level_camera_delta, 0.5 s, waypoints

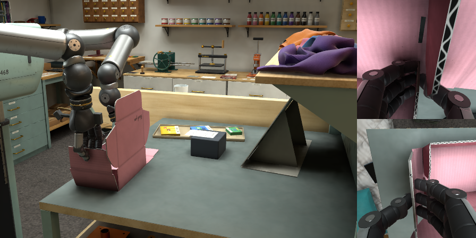R -263 379 999, 4 99 10, 27 -10 96, 0, tips 0 -11 143, 23 4 145, 0 4 145, -23 4 144. L -158 476 1230, 36 92 -14, 28 3 96, 0, tips 0 9 145, 23 -6 142, 0 -7 146, -23 -7 146. Base. Camera 1352, 0 26 96, 100 0 0

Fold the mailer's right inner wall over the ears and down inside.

R510493532489500504500t500499500i500501500m500501500r500501500 L502512503501501498500t500487494i500504501m500505498r500506497 B500500500
